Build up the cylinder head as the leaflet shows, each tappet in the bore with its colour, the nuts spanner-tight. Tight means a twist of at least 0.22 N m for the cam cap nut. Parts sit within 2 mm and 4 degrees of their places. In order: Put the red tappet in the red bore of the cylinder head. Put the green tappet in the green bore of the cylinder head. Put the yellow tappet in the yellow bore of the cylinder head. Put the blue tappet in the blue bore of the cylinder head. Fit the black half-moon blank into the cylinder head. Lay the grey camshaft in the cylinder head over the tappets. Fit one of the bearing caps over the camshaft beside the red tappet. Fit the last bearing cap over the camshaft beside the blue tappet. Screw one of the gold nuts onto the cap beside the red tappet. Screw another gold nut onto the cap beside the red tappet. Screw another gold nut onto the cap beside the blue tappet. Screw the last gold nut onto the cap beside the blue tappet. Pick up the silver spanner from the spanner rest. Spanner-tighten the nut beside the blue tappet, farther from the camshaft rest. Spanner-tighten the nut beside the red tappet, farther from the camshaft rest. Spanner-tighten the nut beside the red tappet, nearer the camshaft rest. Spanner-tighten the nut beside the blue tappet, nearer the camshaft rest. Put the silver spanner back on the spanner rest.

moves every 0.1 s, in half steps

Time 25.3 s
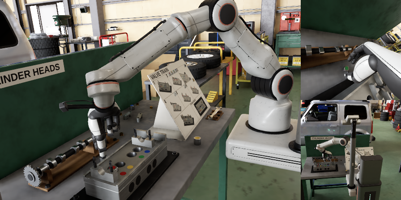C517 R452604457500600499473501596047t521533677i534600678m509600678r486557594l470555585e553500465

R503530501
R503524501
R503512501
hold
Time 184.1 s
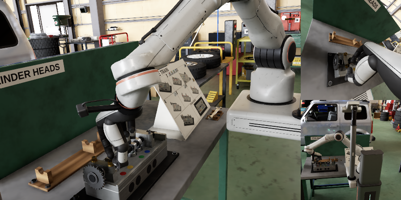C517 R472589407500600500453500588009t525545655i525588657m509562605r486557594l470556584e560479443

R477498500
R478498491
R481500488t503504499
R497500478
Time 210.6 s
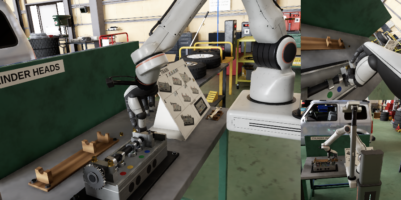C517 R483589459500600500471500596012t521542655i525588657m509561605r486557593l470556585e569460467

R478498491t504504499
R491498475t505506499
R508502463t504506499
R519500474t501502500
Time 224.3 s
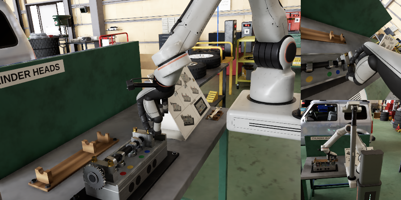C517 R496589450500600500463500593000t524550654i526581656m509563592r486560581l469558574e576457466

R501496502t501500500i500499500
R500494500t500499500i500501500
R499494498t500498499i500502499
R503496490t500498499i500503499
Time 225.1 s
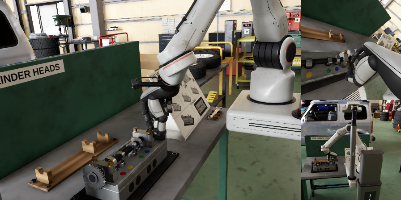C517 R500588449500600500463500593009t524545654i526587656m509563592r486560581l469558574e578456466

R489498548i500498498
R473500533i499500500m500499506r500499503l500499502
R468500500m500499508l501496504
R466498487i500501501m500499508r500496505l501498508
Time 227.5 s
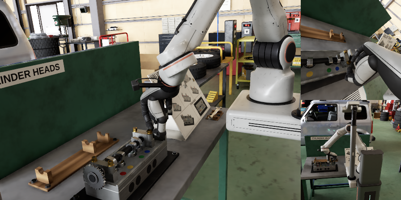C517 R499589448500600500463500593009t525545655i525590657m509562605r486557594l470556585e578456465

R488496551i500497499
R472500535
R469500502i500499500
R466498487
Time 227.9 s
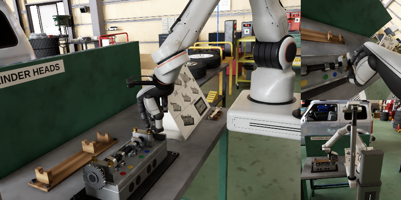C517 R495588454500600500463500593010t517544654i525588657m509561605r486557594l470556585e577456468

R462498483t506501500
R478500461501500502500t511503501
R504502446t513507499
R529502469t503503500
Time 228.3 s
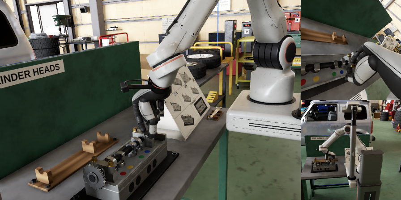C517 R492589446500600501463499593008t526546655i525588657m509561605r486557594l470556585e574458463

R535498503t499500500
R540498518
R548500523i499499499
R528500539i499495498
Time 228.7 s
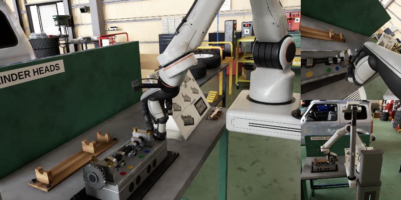C517 R500589449500600500463499593009t525546655i525589657m509561605r486557594l470556585e578456465

R488496551i500497498
R471498533i500499500
R468500500
R466500487
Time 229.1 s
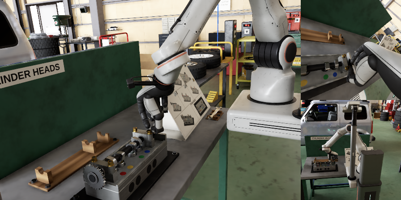C517 R495589453500600500463500593010t517544655i525589657m509561605r486557594l470556585e577456467

R462500483
R479500463t511503500
R508502449t510507498
R529500469t502502499
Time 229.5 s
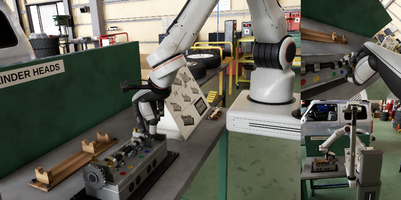C517 R492589446500600501463499593009t526545655i525589657m509561605r486557594l470556585e574459463

R535498503t499500500
R540498518i500499499
R548500521
R523500530i500495498
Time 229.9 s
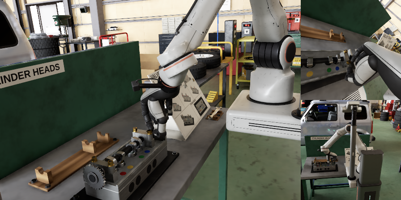C517 R500589448499600500463499593009t525545655i525589657m509561605r486557594l470556585e578456465

R482498540i500496498
R470498530i500499500
R477498506
R478498493
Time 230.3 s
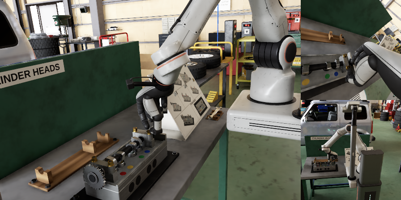C517 R495589452500600500463500593012t522542656i525588657m509561605r486557594l470556585e577456467

R480500490t503504499
R494500477t503505499
R512500466
R520498478
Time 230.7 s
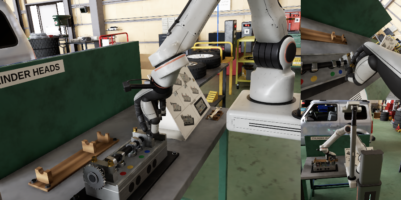C517 R494589447499600501463499593008t525546655i525589657m509561605r486557594l470556585e575458464

R523500498t500499500
R527500510
R527500510
R523500511i500497499
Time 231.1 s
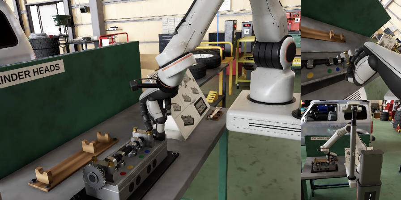C517 R499589448499600500463499593009t525545655i525589657m509562605r486557594l470556585e577456465

R517500511i500497499
R508500510
Ri500499500
hold
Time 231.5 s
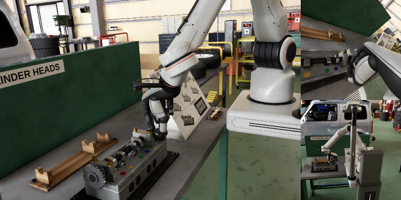C517 R500589449500600500463499593009t525545655i525588657m509561605r486557594l470556585e579456466

R503498501i500500499
Ri500500499
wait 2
R489498517
R476498528
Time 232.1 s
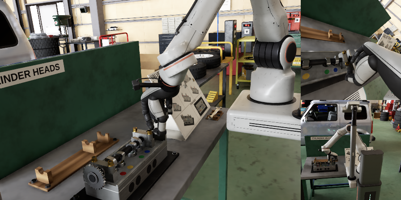C517 R498589451500600501463499593009t525545655i525588656m509561605r486557594l470556585e578456466

R473498520
R477498502
R477498493
R479500488t503504499
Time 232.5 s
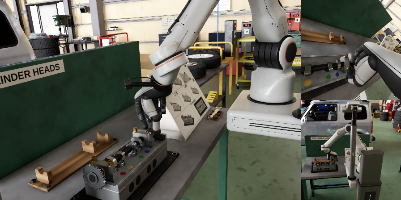C517 R493589451500600500463499593012t523542655i525588656m509561605r486557594l470556585e576457466

R494502477t503505499
R512502466t502505499
R522500478t501502500
R525498498t500499500
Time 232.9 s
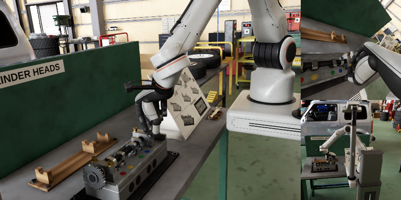C517 R495589447499600501463499593008t525547655i525590657m509562605r486557594l470556585e575458464

R524498509t499499500i500498500
R523500511i500497500
R509500525i500496500
R492498537
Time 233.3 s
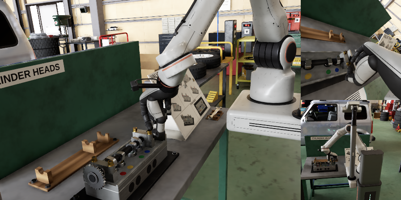C517 R498589451499600501463499593008t524546655i525588657m509561605r486557594l470556585e577456466

R480498528i500499499
R479498505
R478498493
R479500488t504504499
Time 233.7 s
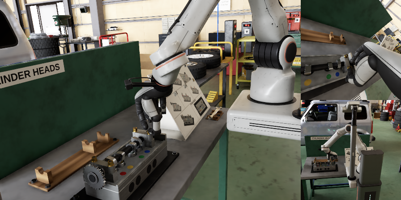C517 R493589451500600500463499593011t522542655i525588656m509561605r486557594l470556585e576457466

R494502477
R512502466t503505499
R522498478t501501500
R523498498t500499500
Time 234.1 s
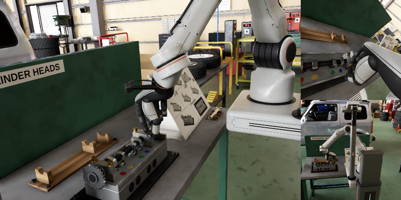C517 R495589447499600501463499593008t526547654i525590657m509562605r486557594l470556585e575458464

R524500509t499499500
R523500511t499499500
R509498525
R492498537i500497499
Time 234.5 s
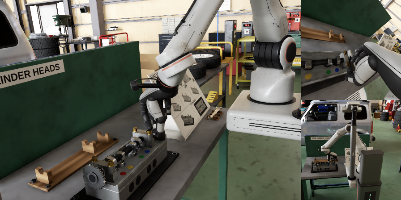C517 R498589451499600501463499593008t525545654i525588656m509561605r486557594l470556585e577456466

R482498527i500499500
R480498505
R479500495
R478500491t503504499
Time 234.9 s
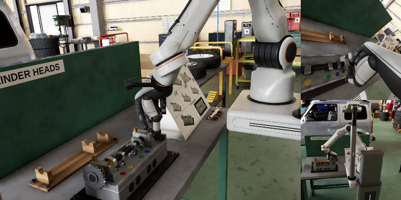C517 R494589451500600500463499593012t523542655i525588656m509561605r486557594l470556585e576457466

R494500477t503505499
R512500466
R521500476
R523500498t500499500
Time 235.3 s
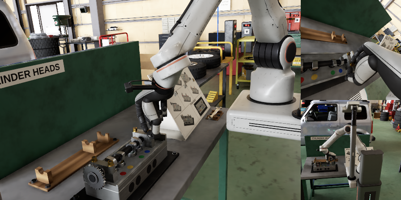C517 R495589447499600501463499593008t525547654i525590657m509562605r486557594l470556585e575458464

R525500510t499499500
R527500510
R522498509i500496499
R517498511
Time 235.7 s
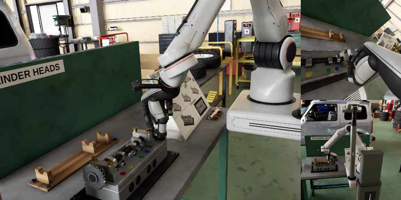C517 R500589449499600501463499593008t524546654i525588657m509561605r486557594l470556585e578456465

R508498510i500498499
Ri500500499
Ri500501500
hold
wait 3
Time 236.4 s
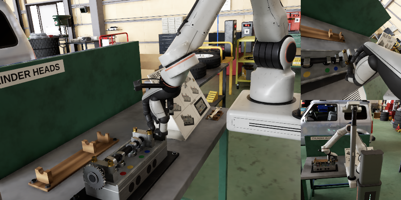C517 R500589449500600501463499593008t524546654i525588656m509561605r486557594l470556585e579456466

R501484502i500499500
R501468502
R503456501
R503454501
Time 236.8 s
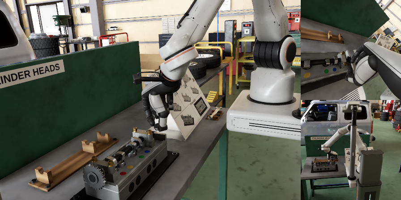C517 R500584449499600500463499593008t524546654i525588657m509561605r486557594l470556585e581454468

R500460500
R500474500
R501488502
hold
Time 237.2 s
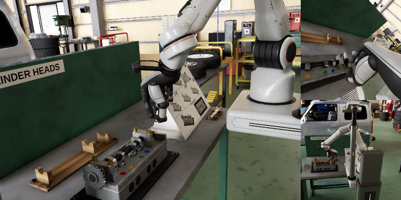C517 R500578449500600500463499593008t524546654i525588657m509561605r486557594l470556585e584452470

R503498501
hold
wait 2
B498502500
B494508500
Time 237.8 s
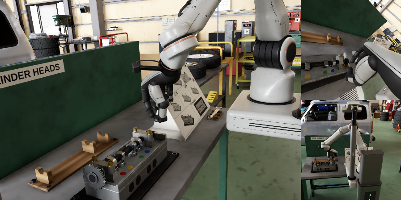C517 R500577449500600500463499593008t524546654i525588657m509561605r486557594l470556585e584452470

B488517500
B482525500
B476533500
B472540499
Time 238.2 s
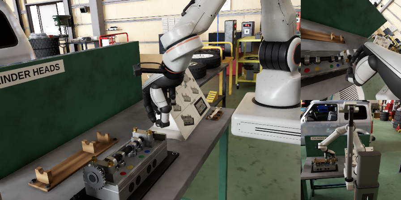C517 R501578439500600500463500593008t524546654i525588657m509561605r486557594l470556585e586452457

B468545499
B465550500
B463552500
B461554500
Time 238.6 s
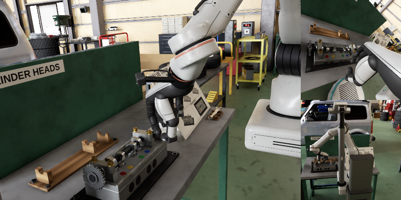C517 R505577410500600500464500593008t524546654i525588657m509561605r486557594l470556585e589452431

B462553500
R501498504 B463553499
B465550499
B467546500
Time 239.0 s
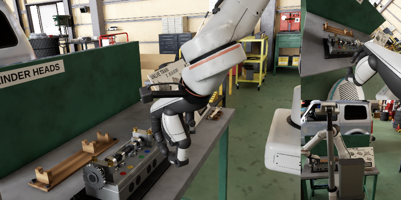C517 R508577383500600501464499593008t524546654i525588657m509561605r486557594l470556585e592452403

B471540500
B477532500
B482525500
B488517500
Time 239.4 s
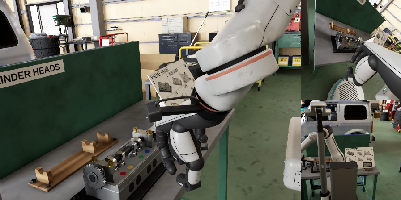C517 R510577364500600501464499593008t524546654i525588657m509561605r486557594l470556585e594452385

B495508500
hold
hold
hold
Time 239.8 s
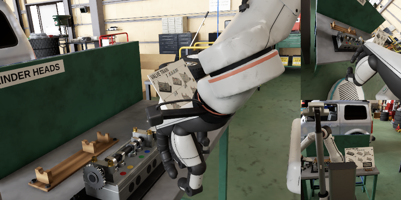C517 R510577363500600501464499593008t524546654i525588657m509561605r486557594l470556585e594452383

hold
hold
hold
R505498520500508500500
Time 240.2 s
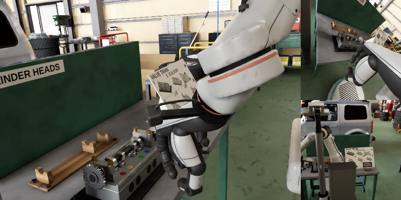C517 R510577362500600501464499593008t524546654i525588657m509561605r486557594l470556585e594452383

R509496543500518500500
R515498573500530500500
R523502594501542502500
R529506611503550501500
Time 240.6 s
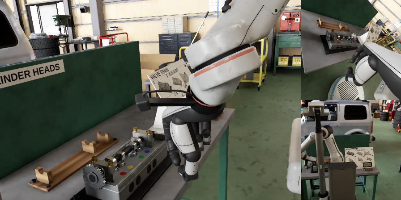C517 R512577373500600500480499598008t524546654i525588657m509561605r486557594l470556585e594451387

R533508618502552499500
R536510619502552499500
R538512620504556499500
R537512616504554499500
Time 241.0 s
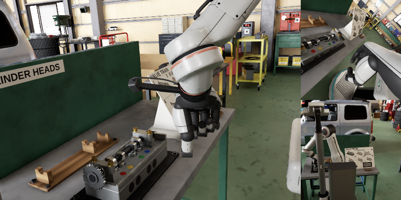C517 R520580402500600501525500597008t524546654i525588657m509561605r486557594l470556585e593451394

R537512618504554499500
R540514619504552499500
R542516619504552499500
R543516616502552499500
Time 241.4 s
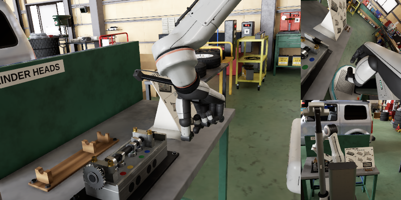C517 R528583428501600501561499579008t524546654i525588657m509561605r486557594l470556585e590451401

R542514614502550499500
R542514614503548497500
R541516615503548497500
R543518616502548499500
